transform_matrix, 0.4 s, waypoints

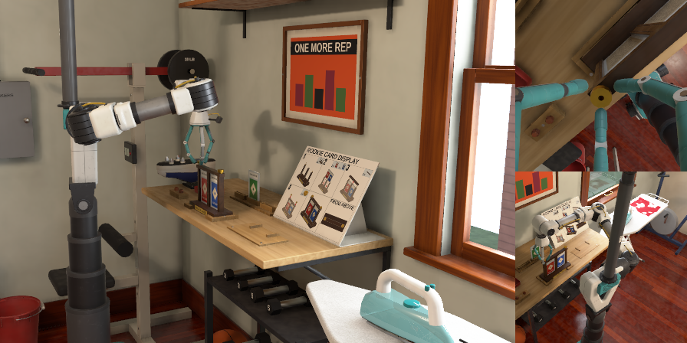R 461 89 188, 0 0 -100, -88 -47 0, 34, tips 0 -24 199, 20 12 200, -20 11 199. Base. Camera -13 -2207 590, 29 94 -19, 96 -30 1
matrix: 0.468 -0.884 -0.001 0.461 -0.884 -0.468 0.002 0.089 -0.002 0.000 -1.000 0.188; gripper: 0.034; thumb: 0.000 -0.024 0.199; index: 0.020 0.012 0.200; middle: -0.020 0.011 0.199
base: 0.000 0.000 0.000

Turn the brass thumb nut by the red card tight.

matrix: 0.983 -0.182 -0.002 0.462 -0.182 -0.983 0.002 0.089 -0.002 -0.002 -1.000 0.188; index: 0.020 0.012 0.199
